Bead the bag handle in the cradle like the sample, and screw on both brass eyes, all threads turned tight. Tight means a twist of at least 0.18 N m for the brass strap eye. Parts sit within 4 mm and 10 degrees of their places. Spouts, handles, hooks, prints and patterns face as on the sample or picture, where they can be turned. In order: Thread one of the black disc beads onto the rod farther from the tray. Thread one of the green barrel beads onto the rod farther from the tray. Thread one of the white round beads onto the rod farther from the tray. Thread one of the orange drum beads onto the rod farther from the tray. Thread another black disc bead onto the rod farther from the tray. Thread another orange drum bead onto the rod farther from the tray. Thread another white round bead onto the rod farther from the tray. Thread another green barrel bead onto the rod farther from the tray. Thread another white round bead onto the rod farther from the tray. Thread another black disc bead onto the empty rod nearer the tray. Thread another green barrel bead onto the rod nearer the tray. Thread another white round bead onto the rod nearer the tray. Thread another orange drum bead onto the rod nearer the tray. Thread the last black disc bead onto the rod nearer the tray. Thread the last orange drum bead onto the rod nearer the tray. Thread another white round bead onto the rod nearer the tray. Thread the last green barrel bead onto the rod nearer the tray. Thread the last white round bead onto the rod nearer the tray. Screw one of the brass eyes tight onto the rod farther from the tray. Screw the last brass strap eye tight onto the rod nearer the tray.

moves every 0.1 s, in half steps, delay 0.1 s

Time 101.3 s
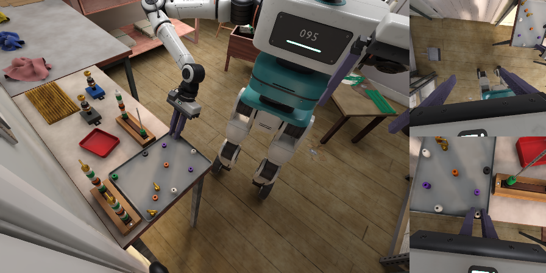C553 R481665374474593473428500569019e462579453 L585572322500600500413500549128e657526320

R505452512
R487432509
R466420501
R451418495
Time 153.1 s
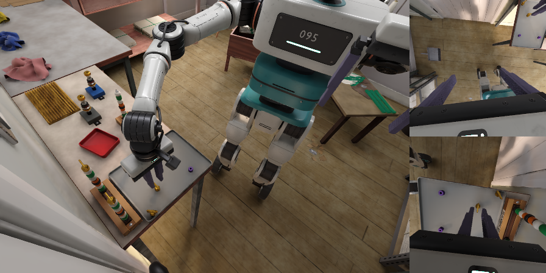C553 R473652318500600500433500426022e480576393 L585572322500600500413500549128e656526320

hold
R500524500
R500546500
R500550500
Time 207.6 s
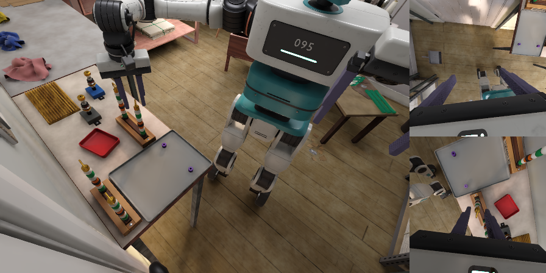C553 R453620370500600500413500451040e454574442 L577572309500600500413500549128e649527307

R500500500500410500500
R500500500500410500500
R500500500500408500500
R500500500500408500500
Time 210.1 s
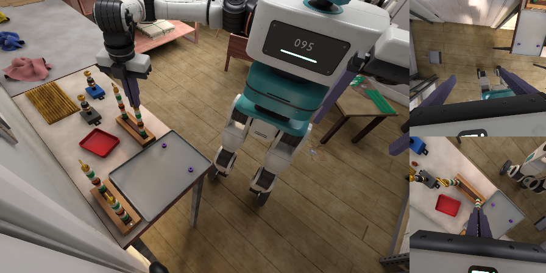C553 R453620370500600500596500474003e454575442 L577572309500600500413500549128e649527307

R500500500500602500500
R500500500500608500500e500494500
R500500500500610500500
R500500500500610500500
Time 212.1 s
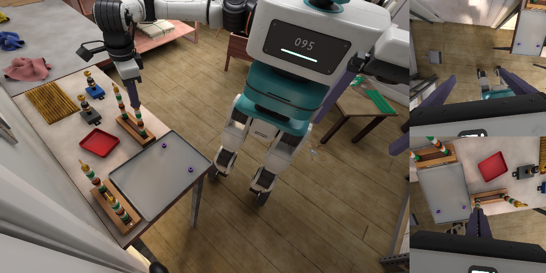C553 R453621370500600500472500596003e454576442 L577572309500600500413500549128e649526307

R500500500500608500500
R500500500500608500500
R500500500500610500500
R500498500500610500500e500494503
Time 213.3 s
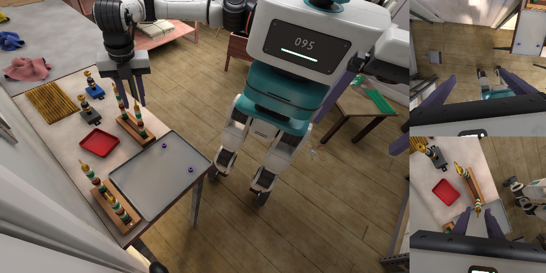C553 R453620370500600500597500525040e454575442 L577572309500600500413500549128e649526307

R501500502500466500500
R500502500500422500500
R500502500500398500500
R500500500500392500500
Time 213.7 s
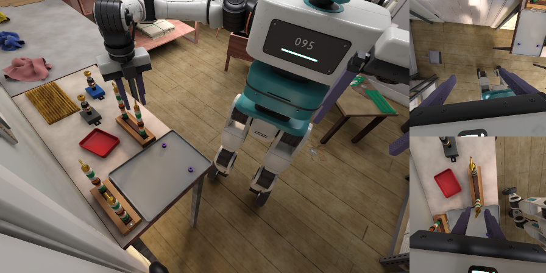C553 R453621370500600500573500568040e454576442 L577572309500600500413500549128e649526307

R500500500500390500500
R500500500500390500500
R500500500500390500500
R500500500500390500500
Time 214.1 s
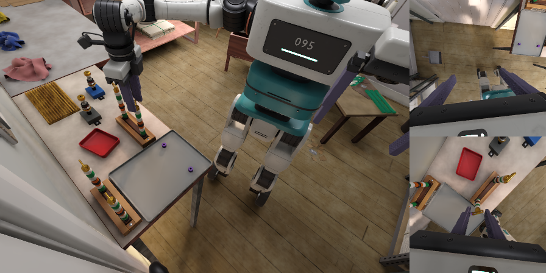C553 R453621370500600500498500600040e454576442 L577572309500600500413500549128e649526307

R500500500498392501500
R500500500498392501500e500492506
R498500501500390500500
R500498500500390500500
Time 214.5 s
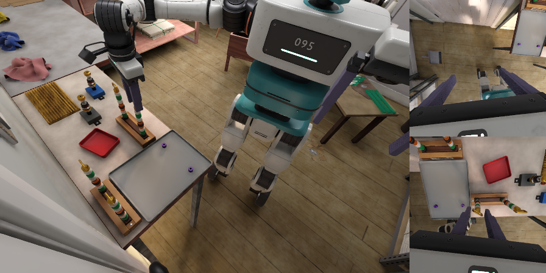C553 R453621370500600500425500566040e454575442 L577572309500600500413500549128e649526307

R502500499500390500500
R500500500500390500500
R500500500500392500500
R500500500500392500500
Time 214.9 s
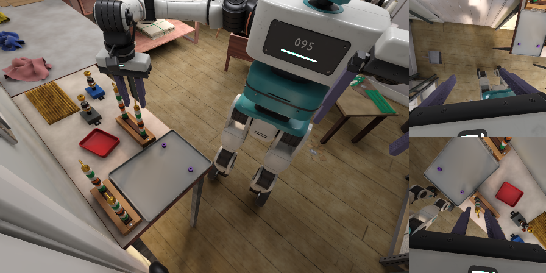C553 R453620370500600500401500488040e454575442 L577572309500600500413500549128e649526307

R500500500500390500500
R500500500500390500500
R500500500500390500500
R500500500500390500500
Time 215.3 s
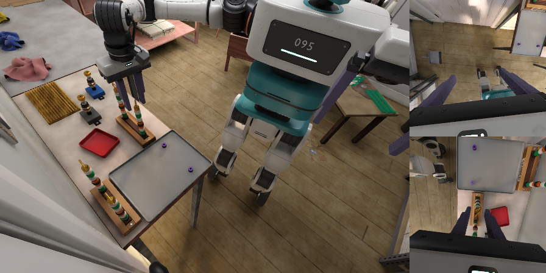C553 R453620370500600500443500418040e454575442 L577572309500600500413500549128e649526307

R500500500500392500500
R500500500500392500500e500496500
R500500500500390500500
R500500500500390500500
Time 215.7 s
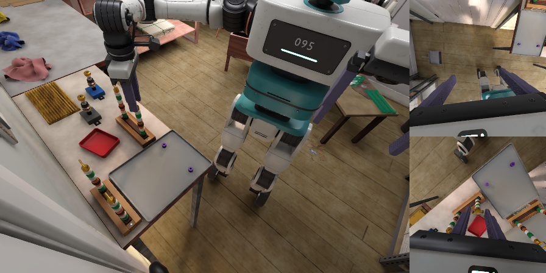C553 R453620370500600500523500403040e454575442 L577572309500600500413500549128e649526307

R500502500500392500500
R500500500500392500500
R500500500501390502500
R500500500501392502500
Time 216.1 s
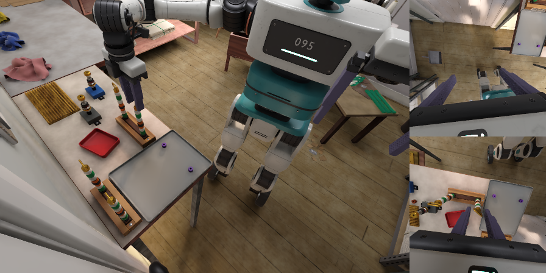C553 R453621370500600500587500451040e454575442 L577572309500600500413500549128e649526307

R500500500500424500500
R500500500500468500500
hold
hold
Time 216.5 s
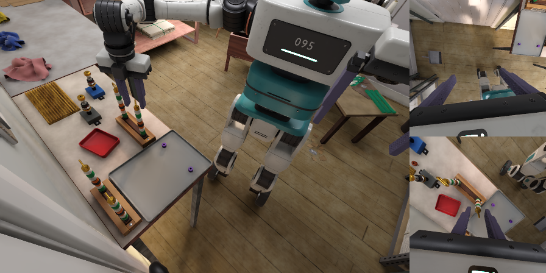C553 R453621370500600500599500484040e454576442 L577572309500600500413500549128e649526307

R500500500500500500460
hold
hold
hold
R498500501500502500500
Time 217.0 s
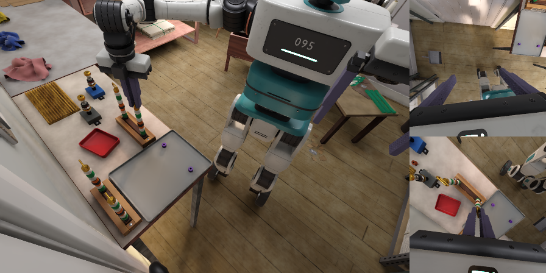C553 R453621370500600500599500484003e454575442 L577572309500600500413500549128e649526307

hold
R500500500500514500500
R500500500500556500500e500494506
R500500500500592500500
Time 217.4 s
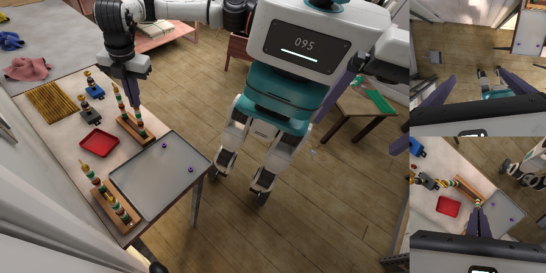C553 R453621370500600500594500465003e454575442 L577572309500600500413500549128e649526307

R500500500500606500500
R500500500500610500500
R500500500500610500500
R500500500500608500500
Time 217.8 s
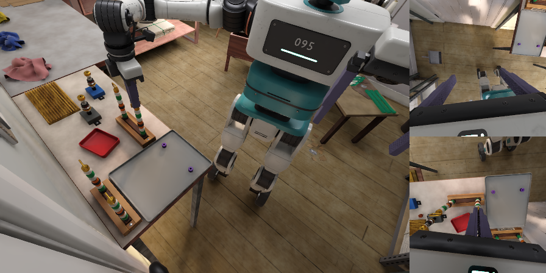C553 R453621370500600500538500408003e454575442 L577572309500600500413500549128e649526307

R500500500500608500500
R500500500500610500500
R500500500500610500500
R500500500500610500500
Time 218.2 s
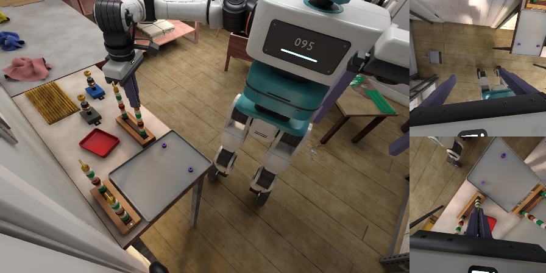C553 R453621370500600500457500410003e454575442 L577572309500600500413500549128e649526307

R500500500500610500500
R500500500500610500500e500494503
R500500500500608500500
R500498500500608500500
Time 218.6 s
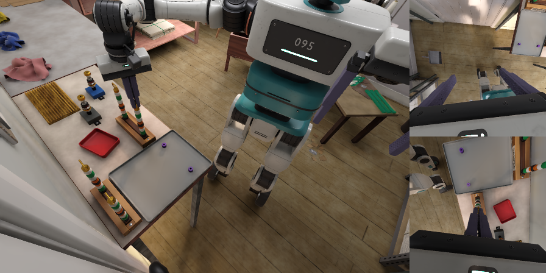C553 R453621370500600500404500471003e454575442 L577572309500600500413500549128e649526307

R499500498500610500500
R499500498500610500500
R500500500501610502500
R500500500498610501500
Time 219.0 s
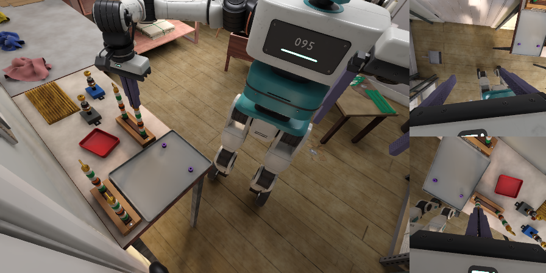C553 R453621370500600500415500552003e454575442 L577572309500600500413500549128e649526307

R500498500498610501500
R500498500500610500500
R499500498500608500500
R500500500501608502500
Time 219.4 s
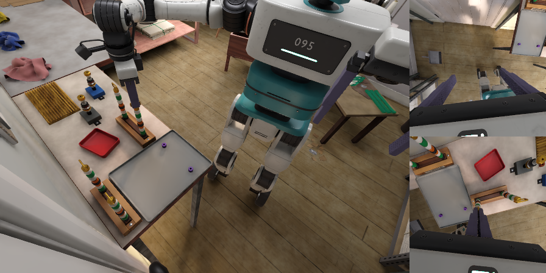C553 R453621370500600500482500598003e454576442 L577572309500600500413500549128e649526307

R500500500501610502500e500496503
R498498501500610500500
R498498501500610500500
R500500500501610502500
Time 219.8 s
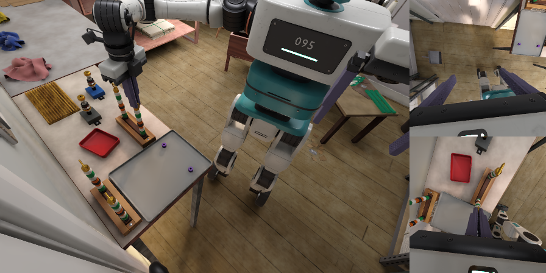C553 R453620370500600500561500579003e454575442 L577572309500600500413500549128e649526307

R500500500501608502500
R500500500500594500538
R500500500500554500500
R500500500
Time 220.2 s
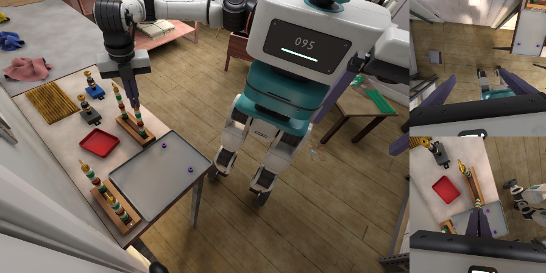C553 R453621370500600500596500526003e454576442 L577572309500600500413500549128e649526307

R500500500500502500500
hold
hold
R500500500500486500500
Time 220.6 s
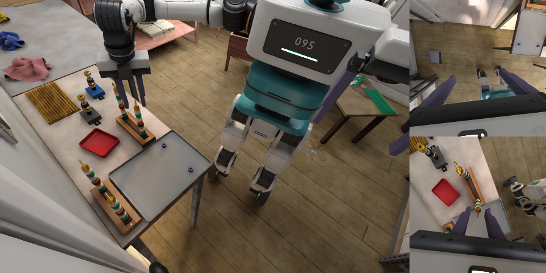C553 R453621370500600500597500525041e454576442 L577572309500600500413500549128e649526307

R500500500500444500500
R500500500500406500500
R500500500500394500500
R500500500500392500500
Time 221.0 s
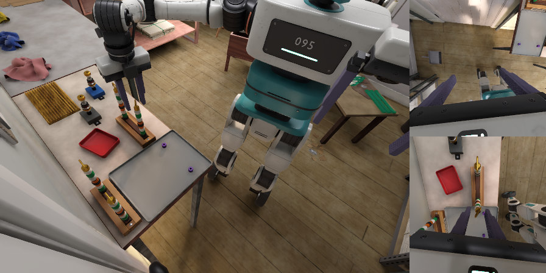C553 R453621370500600500566500575041e454576442 L577572309500600500413500549128e649526307

R500500500500390500500
R500500500500390500500
R500500500500390500500e498490501
R500500500498390501500
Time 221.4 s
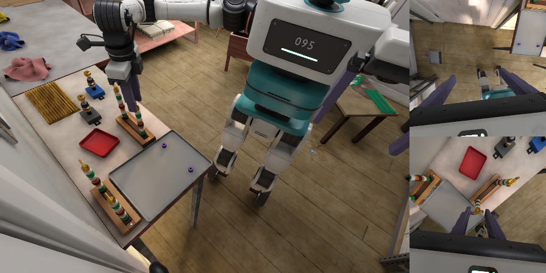C553 R453621370500600500488500599041e454575442 L577572309500600500413500549128e649526307

R500498500498392501500
R500500500500392500500
R500500500500390500500
R500500500500390500500
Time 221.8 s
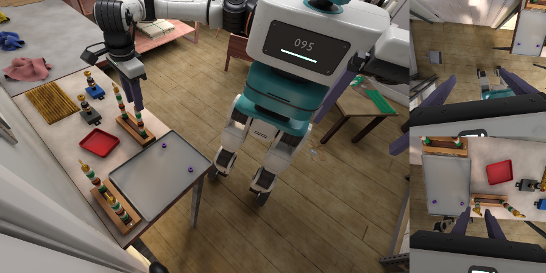C553 R453620370500600500418500557041e454575442 L577572309500600500413500549128e649526307

R500500500500390500500
R500500500500390500500
R500500500500392500500
R500500500500392500500
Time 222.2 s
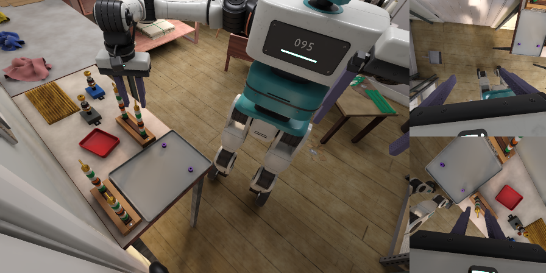C553 R453620370500600500403500478041e454575442 L577572309500600500413500549128e649526307

R500500500500390500500
R500500500500390500500
R500500500500390500500
R500500500500390500500
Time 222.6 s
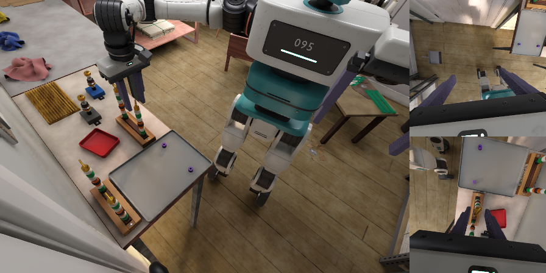C553 R453620370500600500452500412041e454575442 L577572309500600500413500549128e649526307

R500500500500392500500
R500500500500392500500e500494500
R500500500501390502500
R500500500501390502500
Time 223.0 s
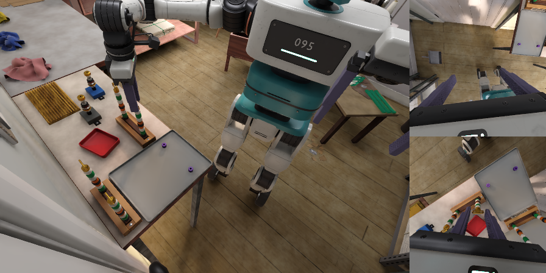C553 R453620370500600500533500405041e454575442 L577572309500600500413500549128e649526307

R502502499500390500500
R500500500500392500500
R500500500500392500500
R500500500500404500500
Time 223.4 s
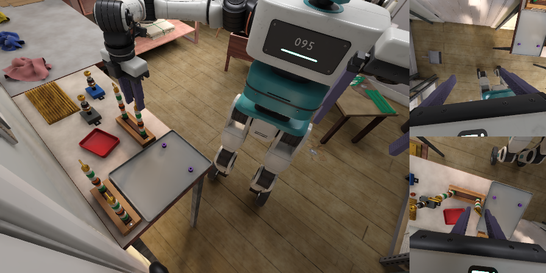C553 R453621370500600500592500461041e454575442 L577572309500600500413500549128e649526307

R500500500500446500500
R500500500500484500500
hold
hold
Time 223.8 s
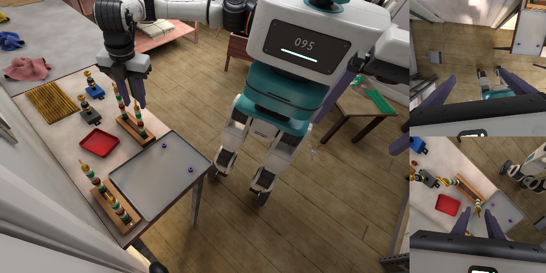C553 R453621370500600500599500484041e454575442 L577572309500600500413500549128e649526307

R500500500500500500460
hold
hold
hold
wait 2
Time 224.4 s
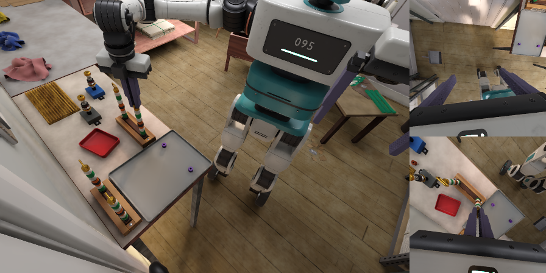C553 R453621370500600500599500484003e454575442 L577572309500600500413500549128e649526307

R500500500500514500500
R500500500500556500500
R500500500500594500500
R500500500500606500500
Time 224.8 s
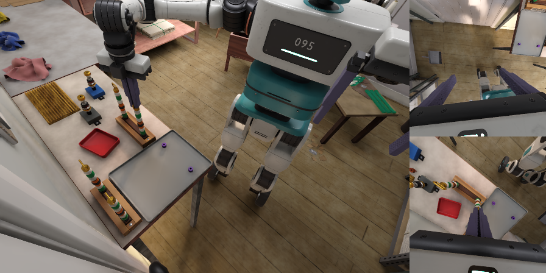C553 R453621370500600500590500456003e454575442 L577572309500600500413500549128e649526307

R500500500500608500500e500494503
R500500500500610500500
R498500501500610500500
R500500500500610500500
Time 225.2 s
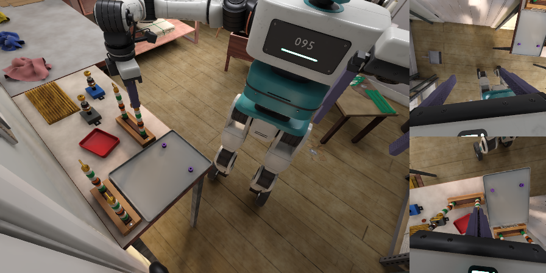C553 R453621370500600500528500404003e454575442 L577572309500600500413500549128e649526307

R500500500500610500500
R500500500500608500500
R500500500499610498500
R500500500499610498500
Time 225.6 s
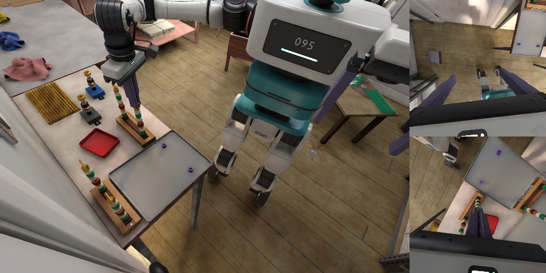C553 R453621370500600500448500415003e454575442 L577572309500600500413500549128e649526307

R500500500500610500500
R500500500500610500500
R500500500500608500500
R500500500500608500500e500494506
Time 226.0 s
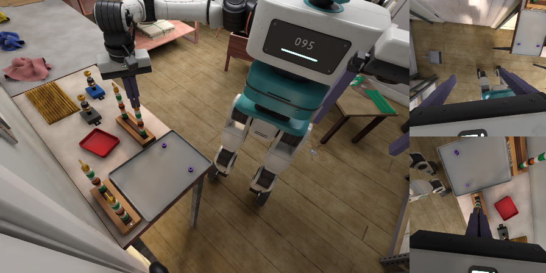C553 R453621370500600500402500482003e454576442 L577572309500600500413500549128e649526307

R500500500498610501500
R498498501498610501500
R499500498500610500500
R499500498500610500500
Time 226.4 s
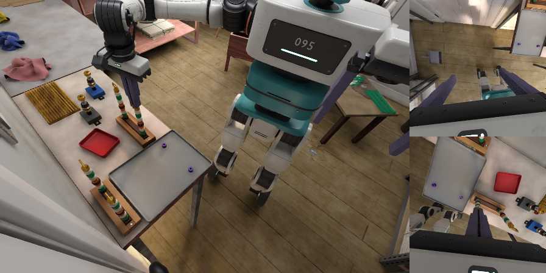C553 R453621370500600500421500561003e454575442 L577572309500600500413500549128e649526307

R500500500498608501500
R500498500498610501500
R499498498500610500500
R499500498501608502500
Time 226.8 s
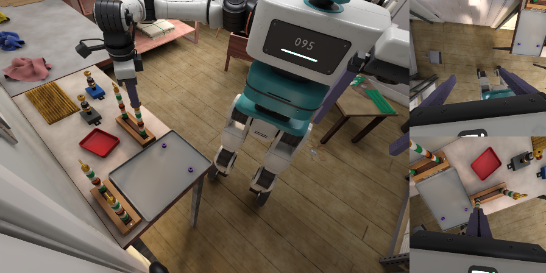C553 R453621370501600500493500600003e454576442 L577572309500600500413500549128e649526307

R500500500501610502500
R500498500500610503500
R498498501500610500500
R498498501500610500500e500494503
